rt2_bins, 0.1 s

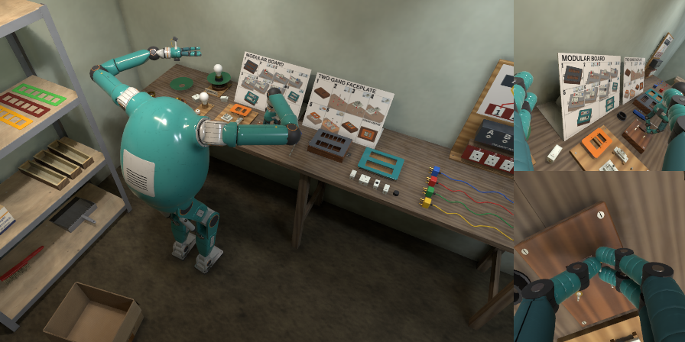R 453 -284 879, -5 5 -100, -94 33 7, 0, tips 0 -7 145, 12 5 146, -12 6 147. L 532 213 1163, 64 -76 -7, -70 -62 35, 126, tips 0 75 145, 12 -74 147, -12 -74 147. Base. Camera -862 -991 2171, 58 35 -73, 51 -86 0

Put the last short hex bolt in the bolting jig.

0 128 128 128 128 128 128 255 128 128 128 128 128 128 128 128 128 128 128 128 128 128 128 0 128 128 128 128 128 128 128 128 128 128 128 128
